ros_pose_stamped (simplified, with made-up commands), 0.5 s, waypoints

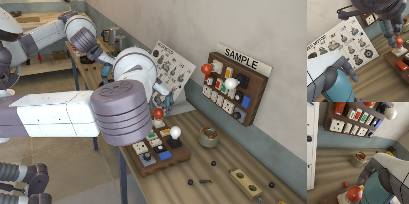R 719 -193 130, 0 2 -100, 67 -74 -1, 34, tips 21 21 153, 21 96 155, 9 55 92. L 587 17 171, 0 0 -100, -100 -1 0, 31, tips 21 -23 153, 21 -93 155, 9 -55 93. Camera 314 -902 686, 39 74 -54, 90 -44 4
right_pose: {position: {x: 0.7189, y: -0.1929, z: 0.1298}, orientation: {x: -0.933, y: -0.359, z: -0.004, w: 0.007}}
right_gripper: {position: 0.0339}
right_thumb: {thumb_x: 0.0213, thumb_y: 0.0209, thumb_z: 0.1529}
right_index: {index_x: 0.0214, index_y: 0.0956, index_z: 0.1546}
right_middle: {middle_x: 0.0089, middle_y: 0.0547, middle_z: 0.0923}
left_pose: {position: {x: 0.5874, y: 0.0166, z: 0.1710}, orientation: {x: -0.710, y: 0.704, z: 0.000, w: 0.001}}
left_gripper: {position: 0.0306}
left_thumb: {thumb_x: 0.0212, thumb_y: -0.0229, thumb_z: 0.1532}
left_index: {index_x: 0.0215, index_y: -0.0930, index_z: 0.1551}
left_middle: {middle_x: 0.0088, middle_y: -0.0548, middle_z: 0.0931}

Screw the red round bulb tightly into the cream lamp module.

right_pose: {position: {x: 0.6999, y: -0.2716, z: 0.1711}, orientation: {x: -0.933, y: -0.359, z: -0.003, w: 0.007}}
right_gripper: {position: 0.0387}
right_thumb: {thumb_x: 0.0213, thumb_y: 0.0174, thumb_z: 0.1534}
right_index: {index_x: 0.0214, index_y: 0.0986, index_z: 0.1546}
right_middle: {middle_x: 0.0089, middle_y: 0.0547, middle_z: 0.0925}
left_pose: {position: {x: 0.5871, y: 0.0166, z: 0.1712}, orientation: {x: -0.710, y: 0.704, z: 0.000, w: 0.001}}
left_gripper: {position: 0.0311}
left_thumb: {thumb_x: 0.0210, thumb_y: -0.0223, thumb_z: 0.1531}
left_index: {index_x: 0.0212, index_y: -0.0931, index_z: 0.1550}
left_middle: {middle_x: 0.0088, middle_y: -0.0548, middle_z: 0.0932}
